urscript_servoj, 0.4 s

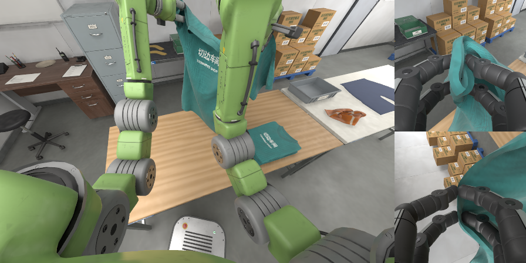R joints -32 42 53 77 77 136 -40, 599 -93 1518, 86 -35 -37, -31 22 -93, 0, tips 18 -7 144, 18 5 144, -18 8 144, -18 -8 145. L joints 8 47 62 37 47 -91 105, 780 215 1517, 93 -20 -31, -21 -98 0, 1, tips 17 10 145, 18 -7 143, -18 -9 144, -18 7 144. Torso joints 803. Base. Head 10 52. Camera 108 17 1643, 61 11 -79, 17 -98 0
servoj([-0.5604, 0.7365, 0.9183, 1.3522, 1.3400, 2.3781, -0.6922]) # right
rq_move(255) # right
set_thumb([0.018, -0.007, 0.144]) # right
set_index([0.018, 0.005, 0.144]) # right
set_middle([-0.018, 0.008, 0.144]) # right
set_ring([-0.018, -0.008, 0.145]) # right
servoj([0.1372, 0.8160, 1.0903, 0.6507, 0.8134, -1.5913, 1.8410]) # left
rq_move(253) # left
set_thumb([0.017, 0.010, 0.145]) # left
set_index([0.018, -0.007, 0.143]) # left
set_middle([-0.018, -0.009, 0.144]) # left
set_ring([-0.018, 0.007, 0.144]) # left
set_torso([0.803])
set_base([0.000, 0.000, 0.0000])
set_head([0.1757, 0.9059])

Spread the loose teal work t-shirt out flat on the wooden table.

servoj([-0.5602, 0.7357, 0.9194, 1.3531, 1.3392, 2.3788, -0.6926]) # right
set_thumb([0.018, 0.014, 0.131]) # right
set_index([0.018, -0.027, 0.122]) # right
set_middle([-0.018, -0.024, 0.123]) # right
set_ring([-0.018, 0.025, 0.123]) # right
servoj([0.1370, 0.8147, 1.0918, 0.6517, 0.8143, -1.5918, 1.8417]) # left
rq_move(255) # left
set_thumb([0.019, -0.013, 0.132]) # left
set_index([0.018, 0.023, 0.124]) # left
set_middle([-0.018, 0.023, 0.124]) # left
set_ring([-0.018, -0.024, 0.124]) # left
set_base([-0.003, 0.007, -0.0214])
set_head([0.1781, 0.9059])
